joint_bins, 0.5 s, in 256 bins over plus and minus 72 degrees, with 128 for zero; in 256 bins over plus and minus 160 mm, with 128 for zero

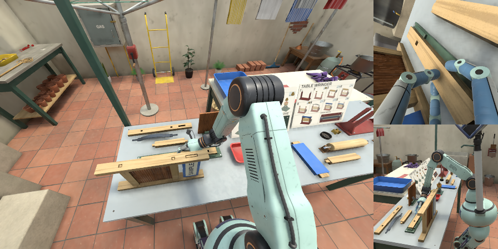R joints 3 44 115 79 58 15, 408 189 859, 0 83 -55, 1 -55 -83, 22, tips 0 0 142, 25 13 146, -26 13 145. Torso joints 277. Base. Head -9 49. Camera 49 197 1525, 65 -10 -75, -16 -99 0

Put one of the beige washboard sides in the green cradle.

128 127 128 128 128 128 57 128 121 129 143 134 132 113 133 132 128 128 128 128 128 128
